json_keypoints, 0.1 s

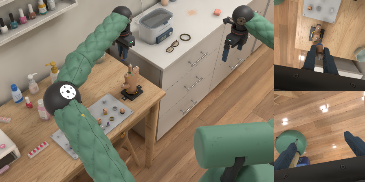R 463 -631 268, 0 0 -100, 0 -100 0, 110. L 787 -232 284, -1 0 -100, 100 7 -1, 17. Base. Camera -106 528 1313, 49 -47 -74, -68 -73 1
{"right": {"points": [463.5, -631.0, 388.0, 463.4, -565.8, 268.2, 463.4, -695.8, 267.9]}, "left": {"points": [787.6, -232.2, 404.4, 804.9, -230.7, 284.3, 768.5, -233.2, 284.6]}, "base": [0.0, 0.0, 0.000]}

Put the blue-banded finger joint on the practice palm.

{"right": {"points": [463.6, -630.6, 387.9, 463.5, -565.5, 268.0, 463.5, -695.5, 267.9]}, "left": {"points": [784.1, -278.2, 415.7, 793.2, -277.4, 295.6, 773.2, -278.6, 295.7]}}
